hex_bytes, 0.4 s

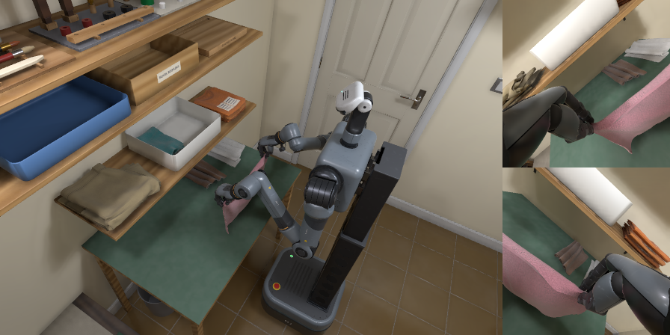R 138 1096 1183, -4 100 3, -90 -5 43, 0, tips 18 36 123, 24 52 125, 6 54 126, -13 48 121. L -38 1089 868, -4 100 4, 82 6 -56, 0, tips 16 -40 124, 24 -56 126, 6 -58 124, -13 -49 121. Base. Camera 1365, 5 71 70, 100 -7 0

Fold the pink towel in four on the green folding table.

7EB846853800800800FFF8008008008008008008008008008008008007E67B087D800800800FFF800800800800800800800800800800800800800800800
